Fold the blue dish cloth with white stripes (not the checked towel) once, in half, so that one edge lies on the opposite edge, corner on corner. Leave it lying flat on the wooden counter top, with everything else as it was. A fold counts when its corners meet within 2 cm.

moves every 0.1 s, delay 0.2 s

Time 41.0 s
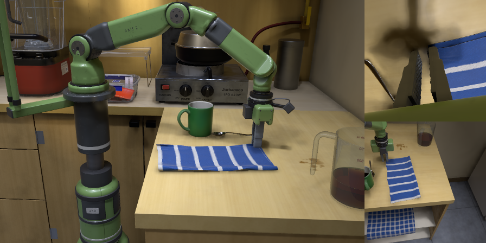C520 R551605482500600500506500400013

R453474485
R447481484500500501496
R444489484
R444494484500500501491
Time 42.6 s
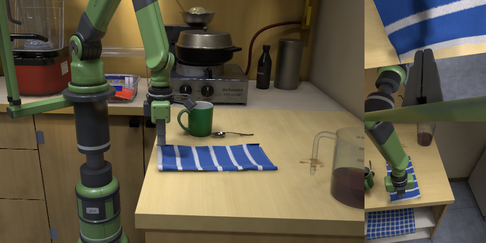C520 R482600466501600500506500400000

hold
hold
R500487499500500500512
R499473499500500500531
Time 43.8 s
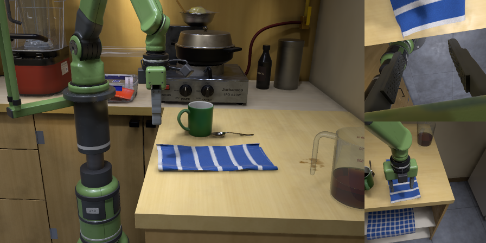C520 R480574463500600500506500400074

R492464492
R492466492
R495478494
R498491497
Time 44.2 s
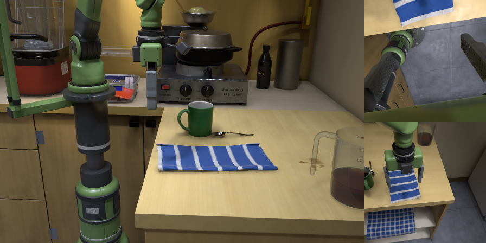C520 R477561461500600500507500400104

hold
hold
hold
hold
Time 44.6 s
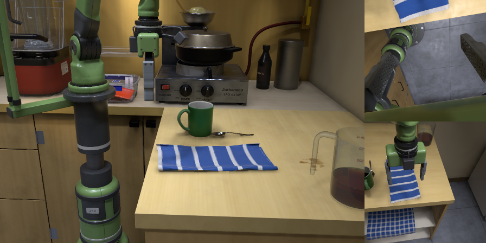C520 R476557459500600500506500400104

hold
hold
hold
hold
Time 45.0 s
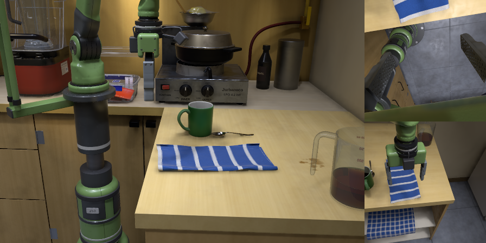C520 R476557459499600500506500400104

hold
hold
hold
hold
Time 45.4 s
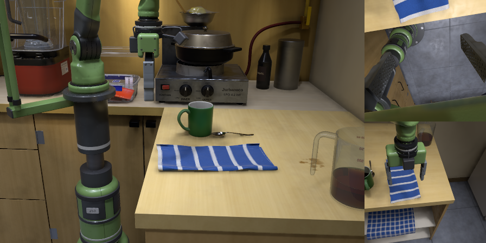C520 R476557459499600500506500400104

done
